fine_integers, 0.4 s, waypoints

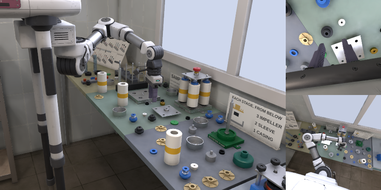R 597 -116 116, 0 0 -100, 20 98 0, 41. Base. Camera -38 -1109 588, 47 80 -36, 87 -49 4
59675,-11604,11558,3211,31199,-57,4106,0,0,0

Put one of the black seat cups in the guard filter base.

59020,-13531,6284,-1357,31358,-65,4106,-8,18,1
